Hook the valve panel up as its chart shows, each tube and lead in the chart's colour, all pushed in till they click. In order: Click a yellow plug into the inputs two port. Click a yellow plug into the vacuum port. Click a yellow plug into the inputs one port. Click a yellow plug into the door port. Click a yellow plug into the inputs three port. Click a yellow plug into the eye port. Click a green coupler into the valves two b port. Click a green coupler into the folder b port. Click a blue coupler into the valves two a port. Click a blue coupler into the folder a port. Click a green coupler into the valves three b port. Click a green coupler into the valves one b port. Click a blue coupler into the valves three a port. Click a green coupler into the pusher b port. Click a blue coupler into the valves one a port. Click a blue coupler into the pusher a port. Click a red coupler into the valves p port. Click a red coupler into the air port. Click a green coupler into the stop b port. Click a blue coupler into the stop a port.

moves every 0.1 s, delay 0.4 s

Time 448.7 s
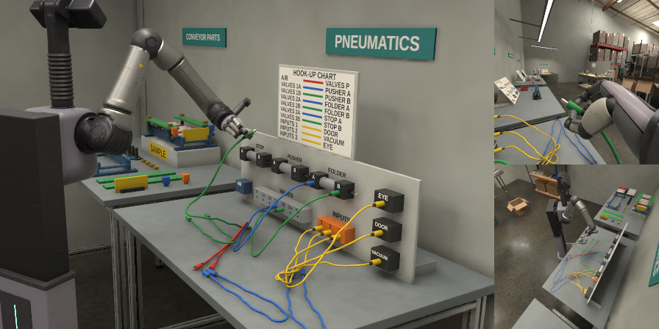C513 R503573638569552450468460414003t514527591i515547592m506538553r491536547e429511662

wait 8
Rt503512494
hold
hold
hold
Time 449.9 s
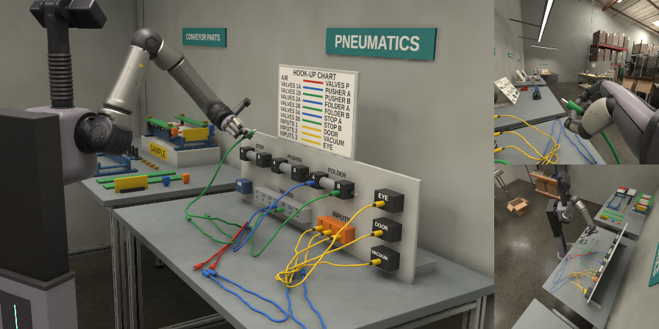C513 R503573638569552450468460414003t514527591i515547592m506538553r491536547e429511662

hold
hold
hold
hold
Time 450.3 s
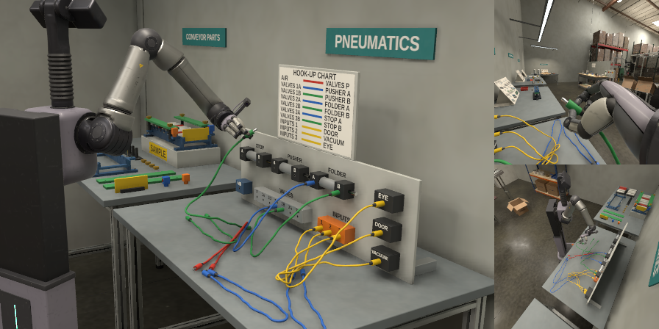C513 R503573638569552450468460414003t515527590i515547591m506538553r491536547e429511662

hold
hold
hold
hold
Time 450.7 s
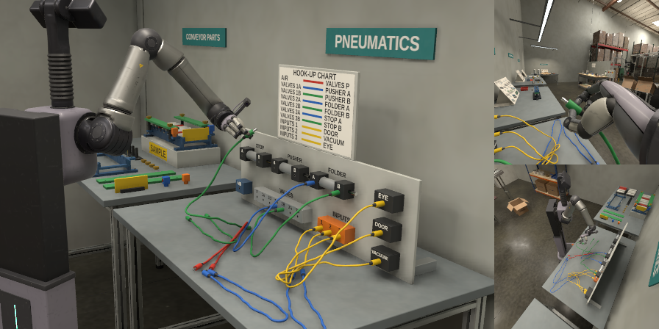C513 R503573638569552450468460414003t515527590i515547591m506538553r491536547e429511662

hold
hold
hold
hold
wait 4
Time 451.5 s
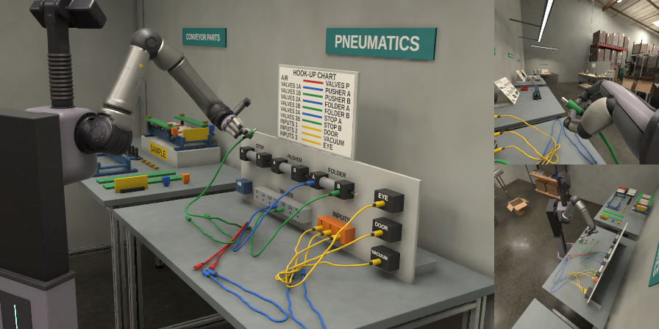C513 R503573638569552450468460414003t515527590i515547591m506538553r491536547e429511662

hold
hold
hold
hold
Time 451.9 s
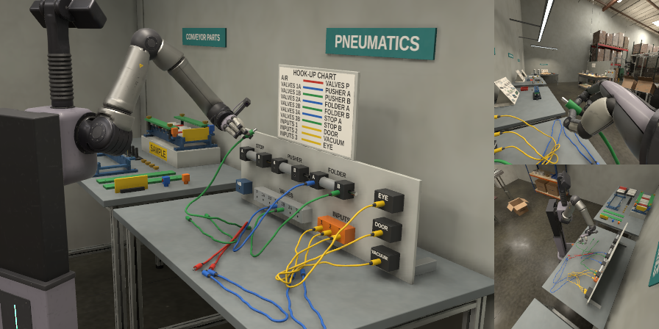C513 R503573638569552450468460414003t515527590i515547591m506538553r491536547e429511662

hold
hold
hold
hold
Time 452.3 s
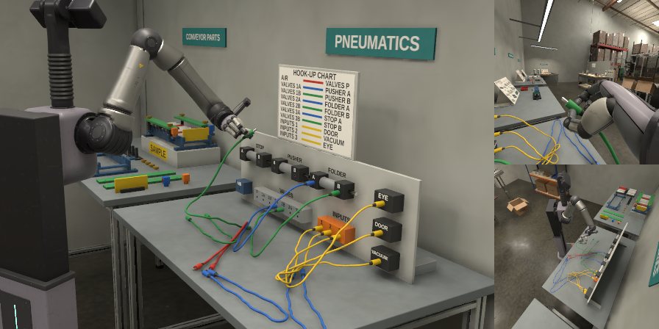C513 R503573638569552450468460414003t515527590i515547591m506538553r491536547e429511662

hold
hold
Rt500512494i502489493
hold
hold
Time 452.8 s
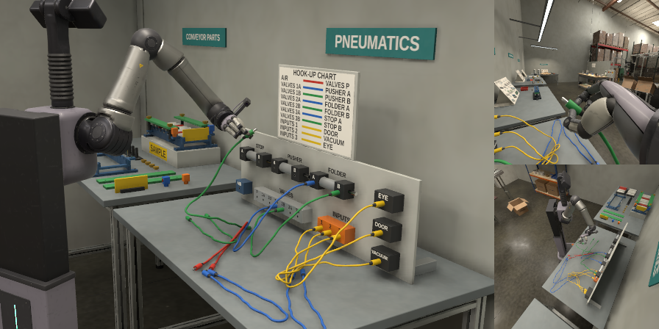C513 R503573638569552450468460414003t515527590i515547591m506538553r491536547e429511662

hold
hold
hold
hold
